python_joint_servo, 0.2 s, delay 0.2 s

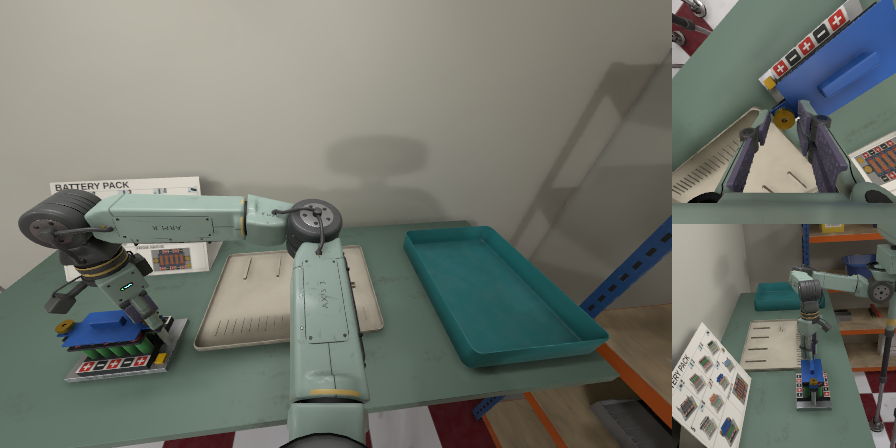R joints 7 100 -78 103 -77 100 -43, 567 346 124, 0 0 -100, 63 77 0, 35. Torso joints 614. Base. Camera 243 -11 560, 81 -10 -58, -12 -99 0
arm.servo_j([0.124, 1.746, -1.356, 1.790, -1.347, 1.738, -0.752])
arm.gripper.move(0.035)
torso.move(0.614)
base.move(0.000, 0.000, 0.000)

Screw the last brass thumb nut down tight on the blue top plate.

arm.servo_j([0.129, 1.769, -1.374, 1.790, -1.330, 1.715, -0.483])
arm.gripper.move(0.000)
